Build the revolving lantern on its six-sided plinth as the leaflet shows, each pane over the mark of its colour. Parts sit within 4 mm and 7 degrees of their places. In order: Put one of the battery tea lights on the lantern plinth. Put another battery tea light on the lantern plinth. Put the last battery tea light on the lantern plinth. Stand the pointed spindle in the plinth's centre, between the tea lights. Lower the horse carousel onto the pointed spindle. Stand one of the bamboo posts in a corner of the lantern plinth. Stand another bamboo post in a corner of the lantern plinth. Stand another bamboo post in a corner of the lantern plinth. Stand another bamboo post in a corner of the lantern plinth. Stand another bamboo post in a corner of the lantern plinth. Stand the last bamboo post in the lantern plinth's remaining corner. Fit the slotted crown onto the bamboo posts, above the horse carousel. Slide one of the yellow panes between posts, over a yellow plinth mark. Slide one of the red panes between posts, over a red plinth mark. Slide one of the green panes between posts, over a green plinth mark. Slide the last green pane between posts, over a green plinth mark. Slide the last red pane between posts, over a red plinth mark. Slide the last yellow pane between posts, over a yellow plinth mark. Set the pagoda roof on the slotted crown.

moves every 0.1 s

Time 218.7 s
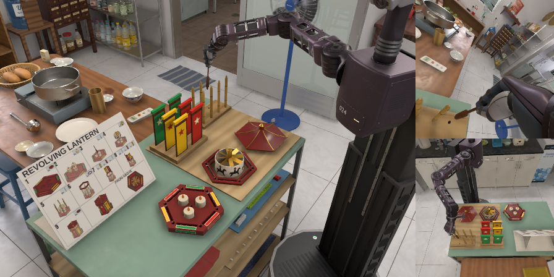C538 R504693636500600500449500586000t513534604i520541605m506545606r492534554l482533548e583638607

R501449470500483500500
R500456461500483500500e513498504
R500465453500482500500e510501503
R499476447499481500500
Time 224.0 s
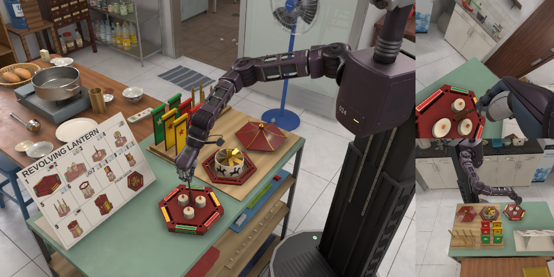C538 R486721481500600500439500421000t513534604i520541605m506545606r492534554l482533548e537660553

R502503501501500504500
R503505501501500506500
R504504500501500505500
R506503499501500504500
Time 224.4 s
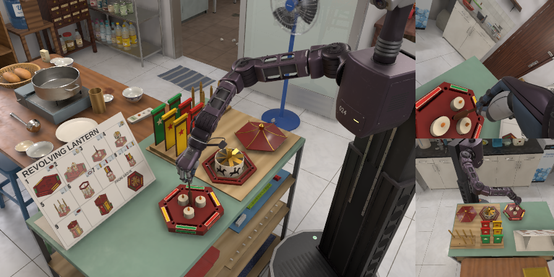C538 R487723481494600501439497420000t513534604i520541605m506545606r492534554l482533548e537661554

R505503499500500503500
R503505499
R501506500
R501506500
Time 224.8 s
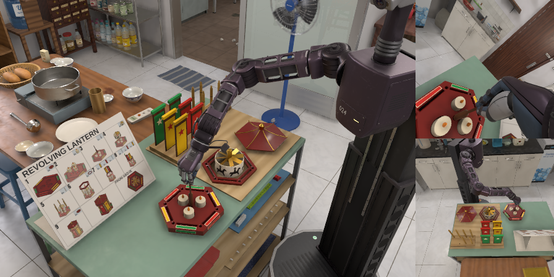C538 R488725481491600501440496420000t513534604i520541605m506545606r492534554l482533548e538663555

R501504500
hold
hold
R501507499500500497500
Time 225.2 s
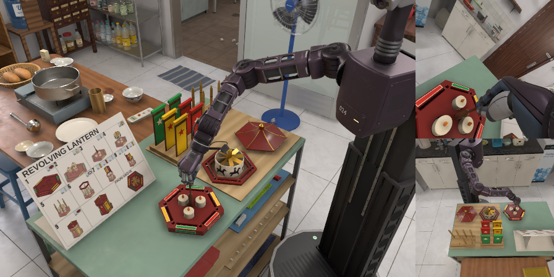C538 R488726482491600501440496420000t513534604i520541605m506545606r492534554l482533548e538663554

R500514498500500495500
R500520498499500494500
R500522499499500495500m500501501l500499500
R501522500500500497500
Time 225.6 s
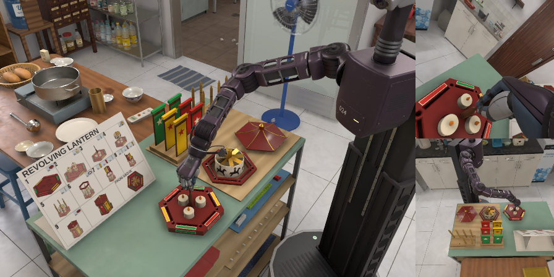C538 R488733481499600500439499420000t513535604i520541605m505543605r492534554l482533548e538666551

R501518499
R501511499i499498499
R501504499
hold
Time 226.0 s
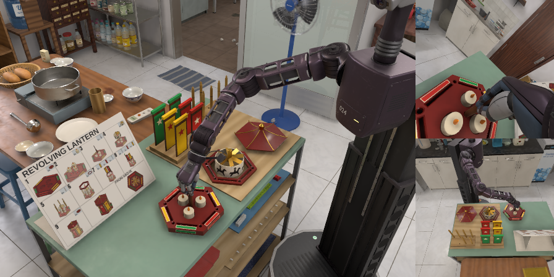C538 R487738481499600500440500420000t513535604i520542605m505542605r492534554l482532548e538669549

hold
R501500499
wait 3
R501500500
hold
R501501500
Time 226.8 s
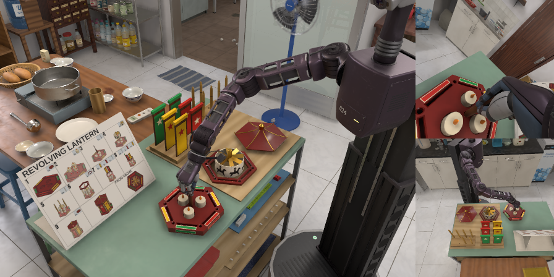C538 R487738481499600501440500420000t513535604i520542605m505542605r492534554l482532548e538669549

R501504500
R501506500
R501508501
R501509501500500499500
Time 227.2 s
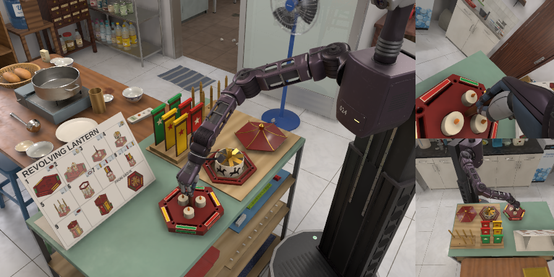C538 R487739481499600500440500420000t513535604i520542605m505542605r492534554l482532548e539669548

R501509500
R501509500
R502510500
R502512501i500499500m500502502
